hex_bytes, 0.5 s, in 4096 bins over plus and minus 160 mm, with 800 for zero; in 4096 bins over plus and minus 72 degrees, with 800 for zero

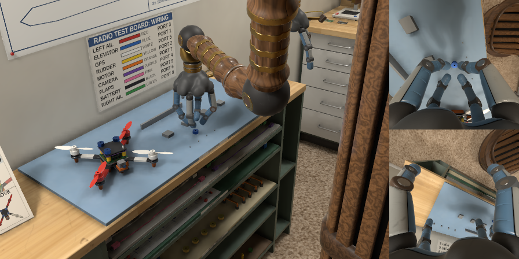R 324 537 1479, 0 100 0, -83 0 -55, 195, tips 0 -110 179, 109 0 179, 0 109 179, -109 0 179. L -23 671 1260, 0 100 0, 98 0 -22, 31, tips 0 25 179, 25 0 179, 0 -25 179, -25 0 179. Base. Camera 1598, -2 49 87, 100 3 0

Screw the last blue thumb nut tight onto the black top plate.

8008008008008008000008008008008008008008008008008008008007FE806999800800800E5F8007BA80B7B58018007FF84B800841801800800800800
